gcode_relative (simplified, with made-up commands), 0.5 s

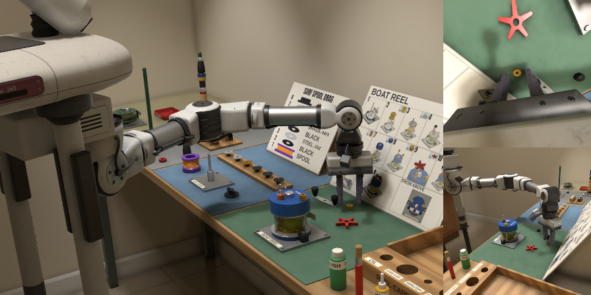R 847 -184 33, 0 1 -100, -73 68 1, 35. Camera -443 -1269 744, 60 74 -31, 76 -65 -8

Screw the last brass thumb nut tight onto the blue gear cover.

G91 G1 X-0.6 Y-0.2 Z-17.0
